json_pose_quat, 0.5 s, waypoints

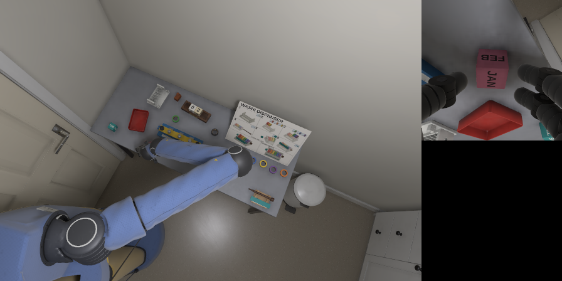R 553 -251 62, 37 20 -91, -46 89 0, 56, tips 0 -40 176, 15 38 178, -15 39 178. Base. Camera 138 -587 1593, 29 -2 -96, 4 -100 3
{"arm": {"position": [0.553, -0.251, 0.062], "rotation": [0.206, -0.231, 0.949, 0.053], "gripper": 0.056, "thumb": [0.000, -0.040, 0.176], "index": [0.015, 0.038, 0.178], "middle": [-0.015, 0.039, 0.178]}, "base": [0.000, 0.000, 0.000]}

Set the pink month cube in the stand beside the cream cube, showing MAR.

{"arm": {"position": [0.560, -0.248, 0.038], "rotation": [0.208, -0.231, 0.949, 0.053], "gripper": 0.042, "thumb": [0.000, -0.035, 0.176], "index": [0.015, 0.033, 0.178], "middle": [-0.015, 0.034, 0.178]}}
